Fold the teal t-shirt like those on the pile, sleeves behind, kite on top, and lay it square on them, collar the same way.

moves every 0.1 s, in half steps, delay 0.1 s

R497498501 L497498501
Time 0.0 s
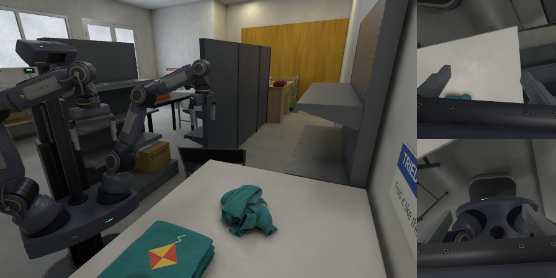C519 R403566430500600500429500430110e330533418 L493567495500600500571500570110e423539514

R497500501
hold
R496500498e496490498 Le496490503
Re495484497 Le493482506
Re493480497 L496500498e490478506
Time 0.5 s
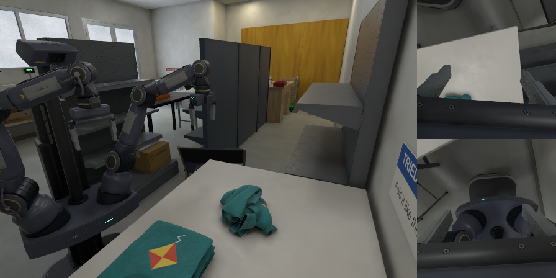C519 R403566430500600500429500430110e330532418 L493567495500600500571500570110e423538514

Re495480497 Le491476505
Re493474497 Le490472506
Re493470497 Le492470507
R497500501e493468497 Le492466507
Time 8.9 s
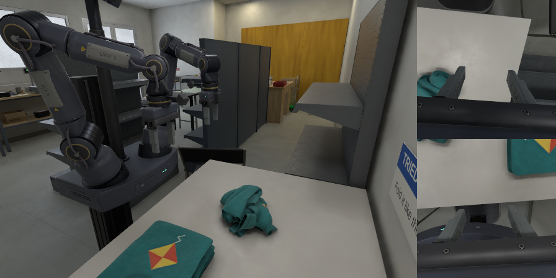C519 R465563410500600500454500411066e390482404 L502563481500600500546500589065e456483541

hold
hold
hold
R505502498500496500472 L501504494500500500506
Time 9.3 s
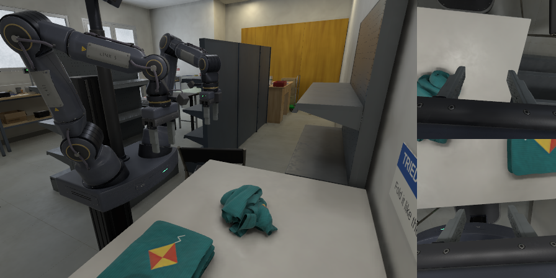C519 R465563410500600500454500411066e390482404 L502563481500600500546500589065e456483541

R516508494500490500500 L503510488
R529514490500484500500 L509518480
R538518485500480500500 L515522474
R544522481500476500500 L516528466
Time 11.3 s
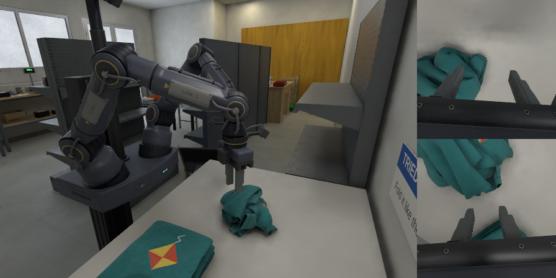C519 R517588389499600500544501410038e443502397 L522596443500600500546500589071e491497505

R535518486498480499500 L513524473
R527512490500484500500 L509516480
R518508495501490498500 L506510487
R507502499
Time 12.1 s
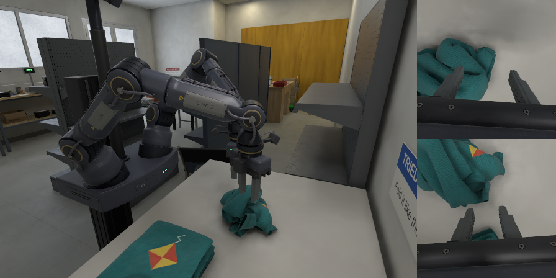C519 R526592386500600500558500418038e451511395 L525601437500600500546500589071e495503498

R500504500 L500504500
R497510501 L499508502
R496520503 L500514504
R499526502 L500520504
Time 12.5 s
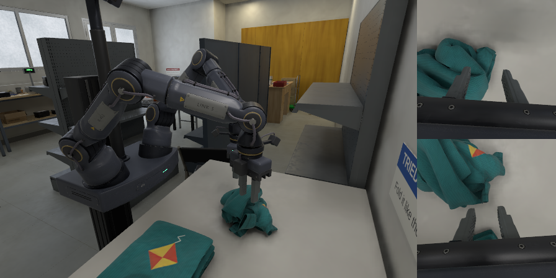C519 R526595386500600500558500419034e451512395 L525603437500600500546500589043e496503497

R501532503500502500500 L501526503
R499536502 L503530504
R499538502 L502530505
R499538502 L502530505500502500500
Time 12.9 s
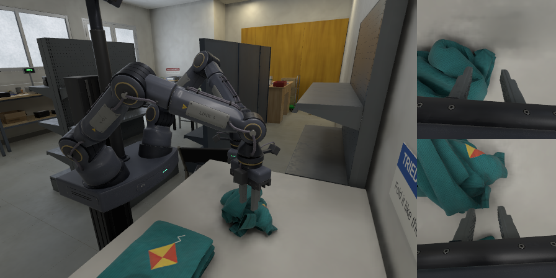C519 R526602386500600500557500418034e453514395 L526609437500600500546500589043e497505496

R501536503 L500528504
R501536503 L501528503
R499532502 L501524503
R499526502 L501520503
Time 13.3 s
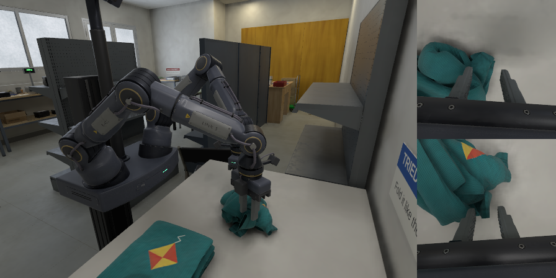C519 R527610387500600500557500418034e455517395 L526615438500600500547500588043e499508495

R497518501 L500514504
R497512501 L498510504
L499504502
R499500502
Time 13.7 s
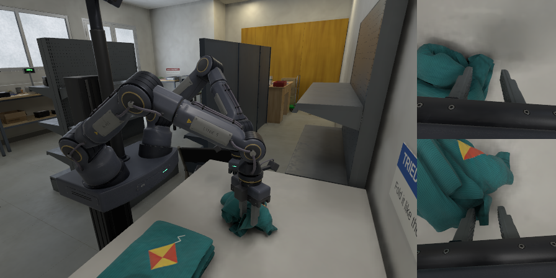C519 R527614387500600500557500418034e457519394 L527618438500600500547500588043e501510494

R499498502500500500488
hold
hold
hold
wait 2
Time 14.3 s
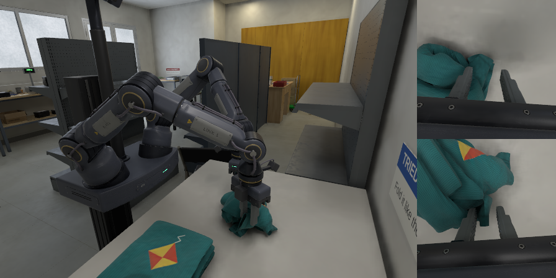C519 R527614387500600500557500418023e457520394 L527618438500600500547500588043e501510494

R498498499500500500489
hold
R497500501
R497500501501500498494
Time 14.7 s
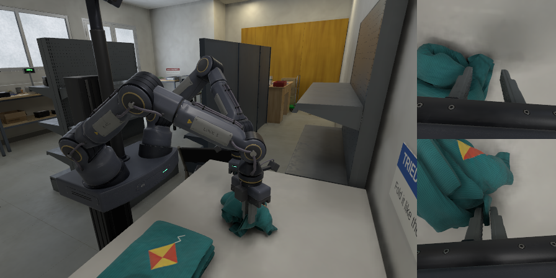C519 R527614387500600500557500418011e457520394 L527618438500600500547500588043e501510494

R497498501501500498494
hold
hold
hold
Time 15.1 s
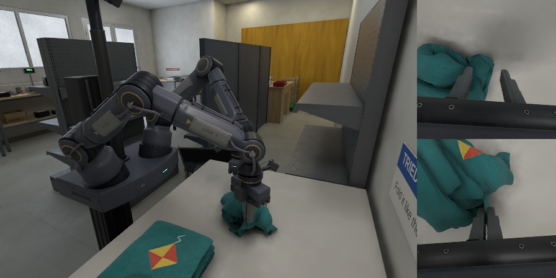C519 R527614387500600501557500418003e456519394 L527618438500600500547500588043e501510494

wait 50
L498502499
L498506499
L499508502
L499508502
L499508502
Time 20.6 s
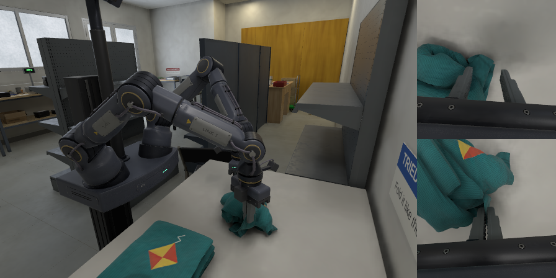C519 R527614387500600501557500418003e456519394 L527619438500600500547500588043e501510493

L497508501
L497508501
L497508501
L500508500
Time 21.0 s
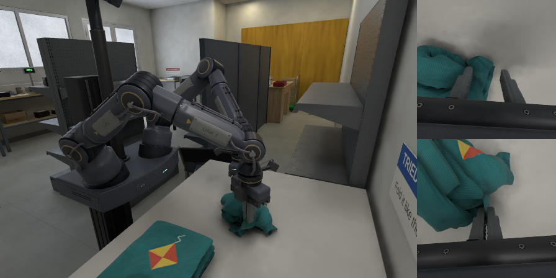C519 R527614387500600501557500418003e456519394 L527621438500600500547500588043e502511492

L500508500
L497508501
L497508501
L497508501
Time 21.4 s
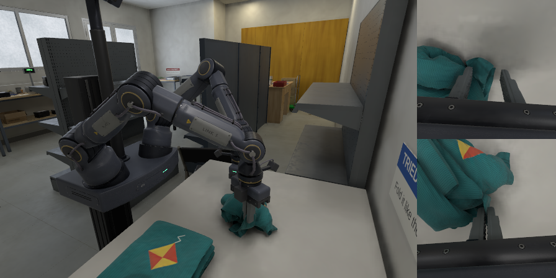C519 R527614387500600501557500418003e456519394 L527623438500600500547500588043e502512492

L499510502
L499512502
L497498501
hold
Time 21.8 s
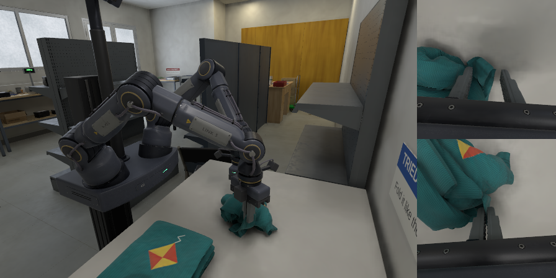C519 R526614387500600501557500418003e457519394 L527624438500600499547501588043e502513492

hold
hold
hold
hold
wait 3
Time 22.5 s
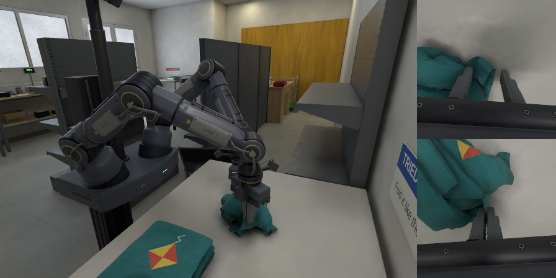C519 R527614387500600501557500418003e457519394 L527624438500600500547500588043e502513492

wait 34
L499502502500500500493
hold
hold
hold
L496502503502500501492
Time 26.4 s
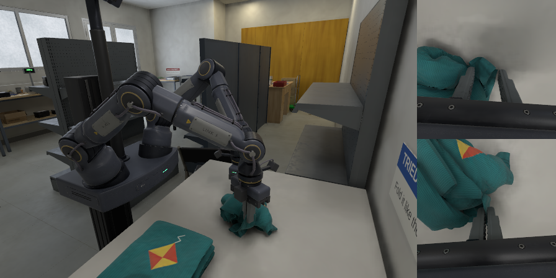C519 R527614387500600501557500418003e457519394 L527624438500600499547501588037e502513492

hold
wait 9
L499504502
hold
L498502504
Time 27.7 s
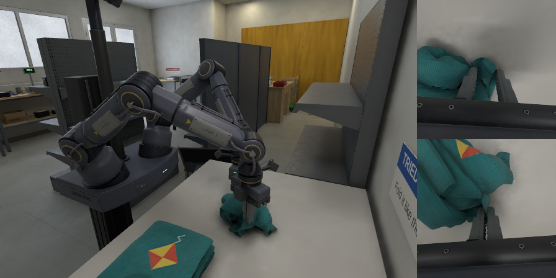C519 R527614387500600501557500418003e457519394 L527624438500600500547501588029e502513492

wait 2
L498502504500500500490
L498502504500500500490
L499502502501500498490
L497502501
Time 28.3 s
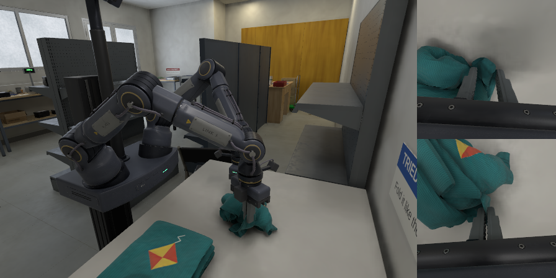C519 R527614387500600501557500418003e457519394 L527624438500600499547501588029e503513492

hold
L498502504502500501500
L498502504502500501493
hold
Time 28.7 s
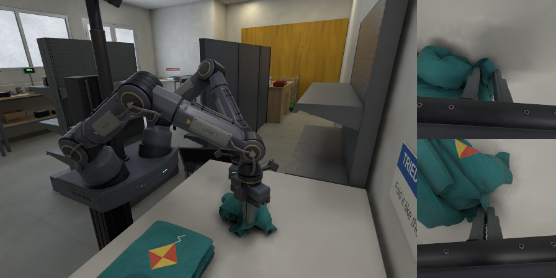C519 R527614387500600501557500418003e457519394 L527624438500600499547501588019e502513492

L498502504500500500493
hold
hold
hold
L499502502502500501494
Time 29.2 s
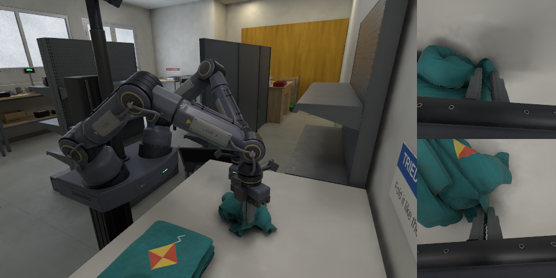C519 R527614387500600501557500418003e457519394 L527624438500600499547501588013e502513492

L499502502502500501494
L497502501503500499494
hold
hold
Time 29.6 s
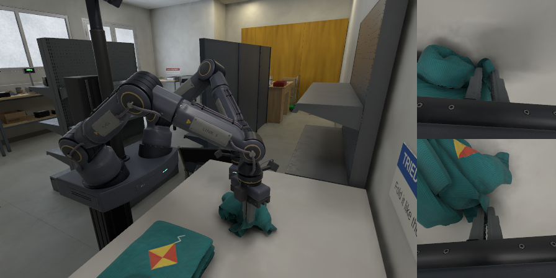C519 R527614387500600501557500418003e457519394 L527624438500600500547500588005e502513491

L498504504500500500500
L498502504
hold
hold
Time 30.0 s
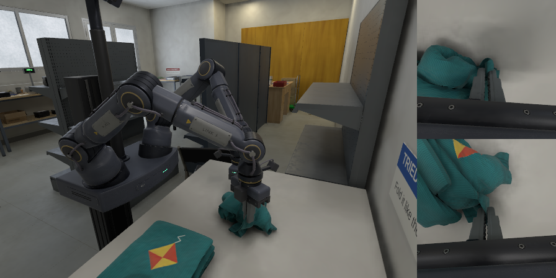C519 R527614387500600501557500418003e457519394 L527624438500600499547501588005e502513492

hold
hold
hold
L498504504
hold
L498502504
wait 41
R497490501 L500494504502502501500
R495482502500498500500 L501482507502504501500
R494474504500496500500 L500470509500508500500
